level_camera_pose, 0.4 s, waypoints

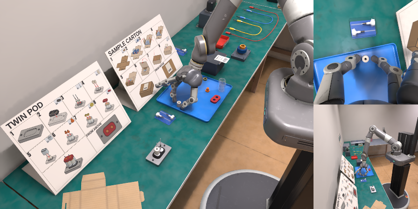R 95 849 927, -34 91 -23, -67 -7 74, 30, tips 0 -28 176, 30 124 157, 0 25 178, -30 125 157. Camera 880, -1 68 73, 100 1 0
R524712482466591477433493574030t500500500i500500500m500500500r500500500

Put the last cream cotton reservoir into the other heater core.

R524712482466591477433493574014t500508500m500490499
